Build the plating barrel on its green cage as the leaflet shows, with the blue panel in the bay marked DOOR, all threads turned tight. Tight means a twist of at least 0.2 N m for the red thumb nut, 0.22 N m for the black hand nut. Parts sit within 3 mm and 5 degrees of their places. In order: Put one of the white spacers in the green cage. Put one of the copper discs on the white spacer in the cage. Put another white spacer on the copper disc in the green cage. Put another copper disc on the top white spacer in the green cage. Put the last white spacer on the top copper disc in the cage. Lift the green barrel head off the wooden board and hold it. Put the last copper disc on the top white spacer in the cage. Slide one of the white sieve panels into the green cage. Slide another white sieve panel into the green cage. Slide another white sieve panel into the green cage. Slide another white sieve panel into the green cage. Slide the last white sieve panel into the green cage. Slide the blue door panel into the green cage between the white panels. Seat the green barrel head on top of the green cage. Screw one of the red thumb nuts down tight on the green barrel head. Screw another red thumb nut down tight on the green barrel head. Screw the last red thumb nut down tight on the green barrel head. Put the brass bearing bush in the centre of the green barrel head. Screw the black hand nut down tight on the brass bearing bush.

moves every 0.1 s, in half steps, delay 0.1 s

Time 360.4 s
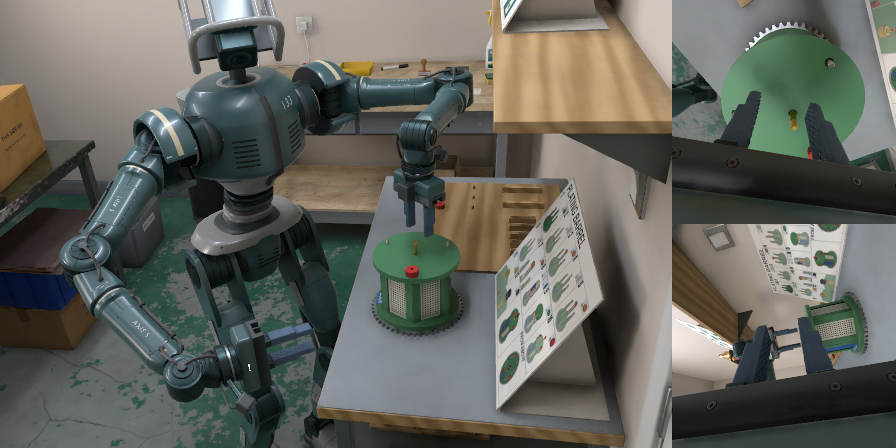C530 R475675467593500537500600500030e375650498 L532679553500600499560499420047e561626620

L522522582500464500500
L522524582503464501500
L522524582503464501500
L522524582500464500500
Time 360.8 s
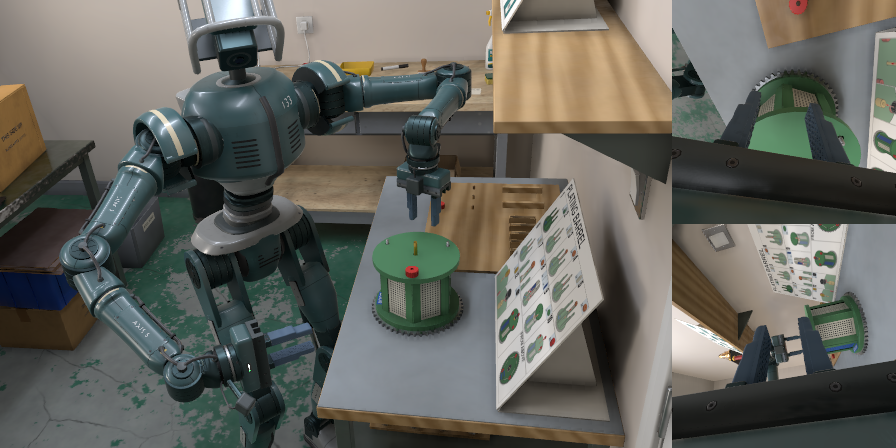C530 R475675467593500537500600500030e375650498 L536684571500600499580499440047e563629639

L520524583500464500500e489502592
L520524583502464499500
L522524582502464499500
L522524582501466502500
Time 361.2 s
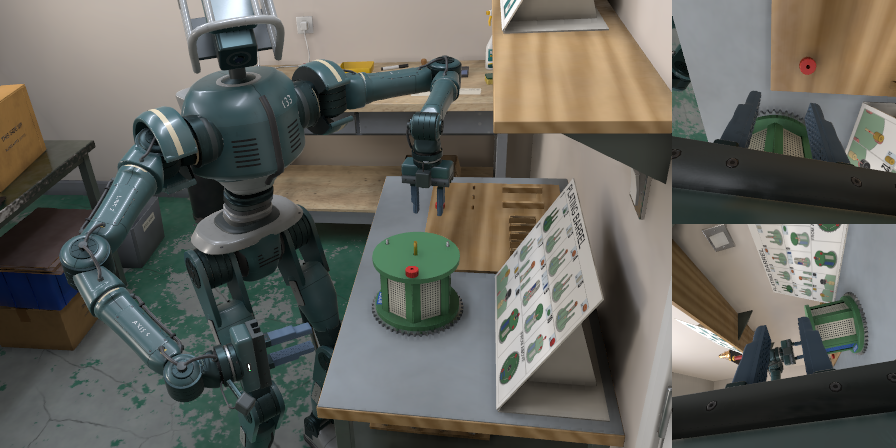C530 R475675467593500537500600500030e375650498 L542690592501600499595499468047e559630665

L521524585501466502500
L521524585500464500500
L522524582500464500500
L522522582502464499500
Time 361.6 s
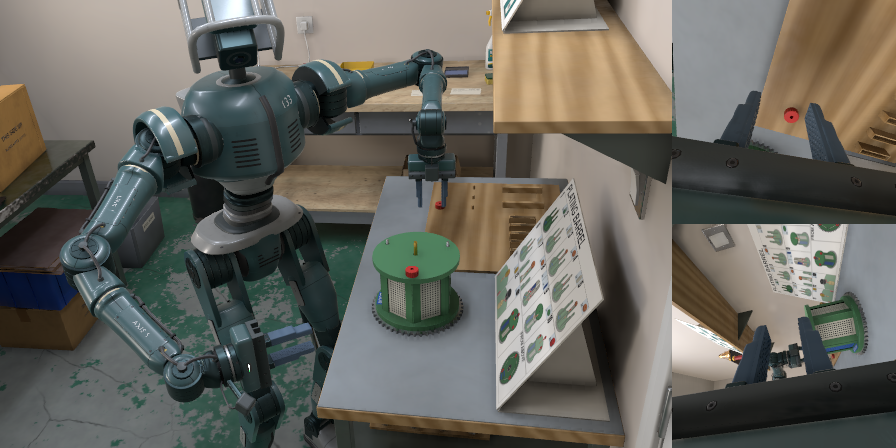C530 R475675467593500537500600500030e375650498 L547696610500600499600500495047e549630685

L520524583502464499500
L522524582500464500500e438494568
L523524584500464500500e433494561
L522524582500464500500e436492549
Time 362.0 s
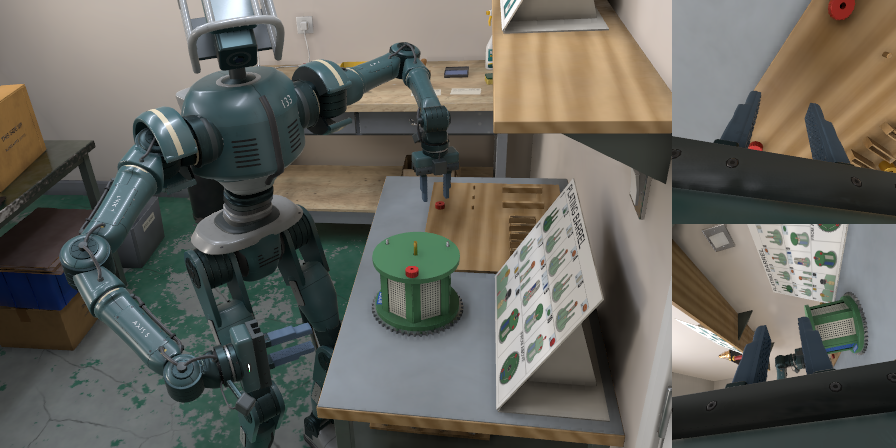C530 R475675467593500537500600500030e375650498 L551700627500600499598500519047e538629697

L522524582500464500500e436488545
L521522580500466500500e438490539
L517520571502470499500
L515516555502476499500
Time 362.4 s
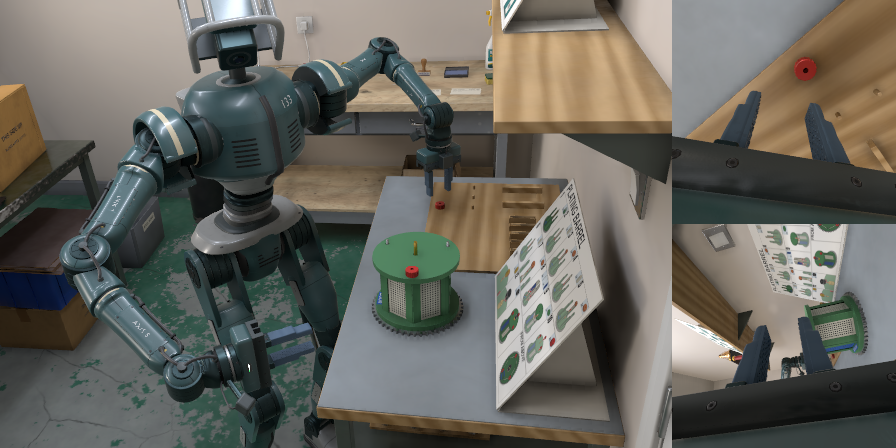C530 R475675467593500537500600500030e375650498 L555705644500600499590500544047e524627707

L509508531500486500500
L503502512
hold
hold
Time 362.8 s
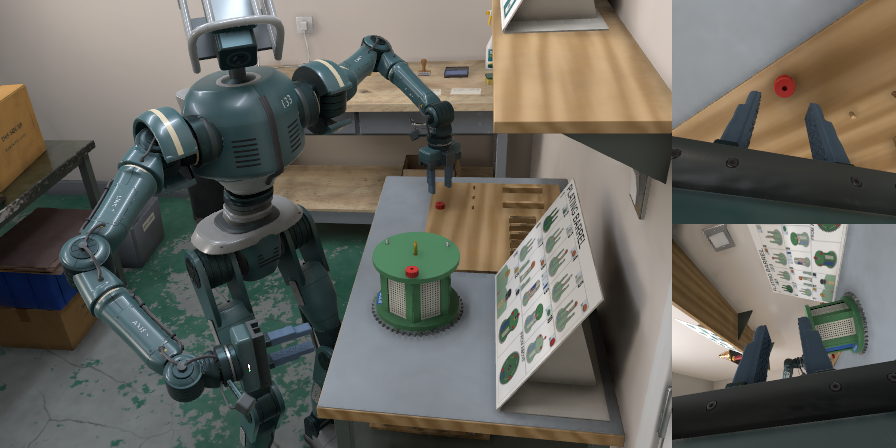C530 R475675467593500537500600500030e375650498 L557707650501600499585500552047e519626710

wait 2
L500522500
L500542500
L498546501
L499542503e516510491
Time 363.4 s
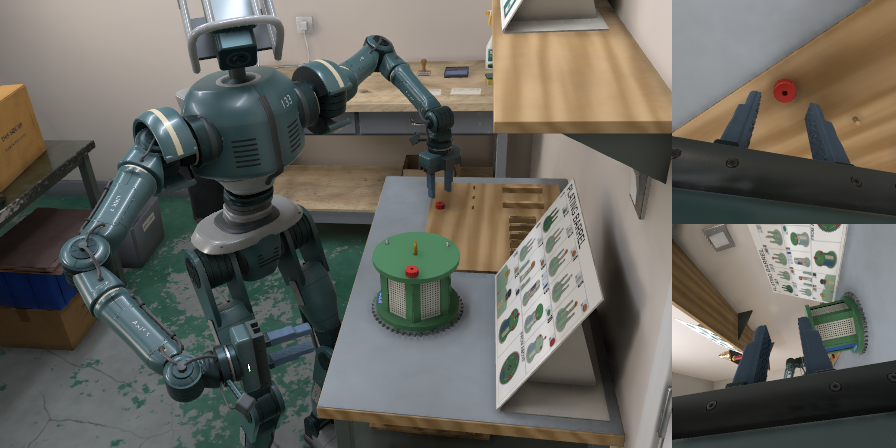C530 R475675467593500537500600500030e375650498 L557713650500600499585500552047e522626708

L501536502
L500532500
L500520500
hold
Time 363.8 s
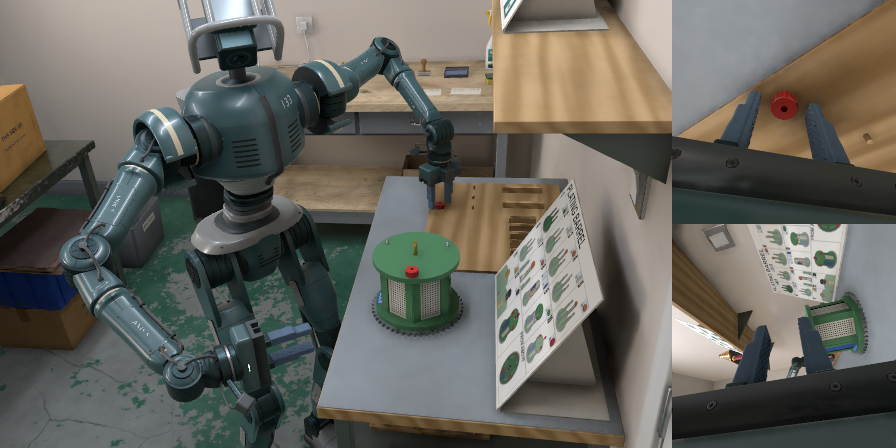C530 R475675467593500537500600500030e375650498 L557720650500600499585500552047e524627707

hold
L500498500500500500460
L500500500500500500460
L500500500500500500460
L500500500500500500463
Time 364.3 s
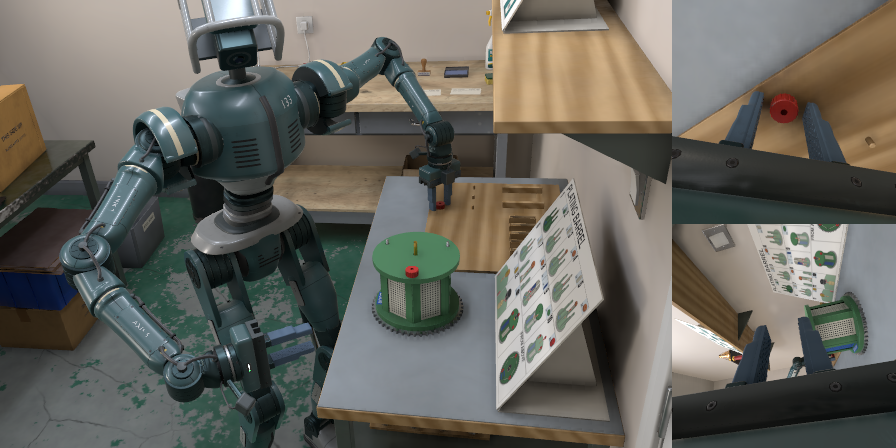C530 R475675467593500537500600500030e375650498 L557721650501600499585500552037e525627707

hold
hold
hold
hold
L499470492
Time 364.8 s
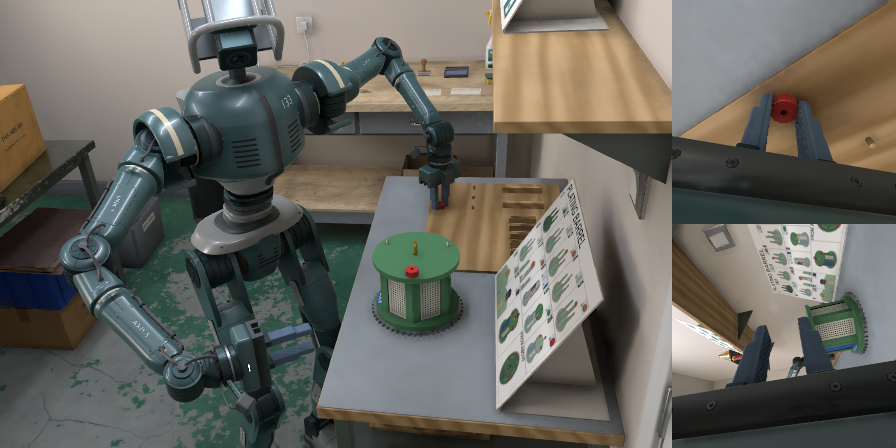C530 R475675467593500537500600500030e375650498 L557721650501600499585500552025e525627707

L497444482500498500500
L495452472500488500500
L495468458500476500500
L496474439500470500500
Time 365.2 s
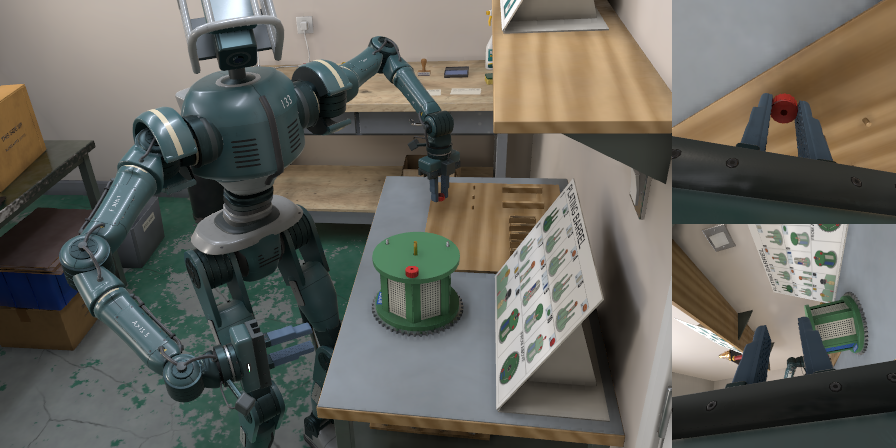C530 R475675467593500537500600500030e375650498 L556712646501600499582500558025e523626708

L492474425501466502500e552518469
L491470419500464500500e558520458
L491470419500464500500
L490472421500466500500
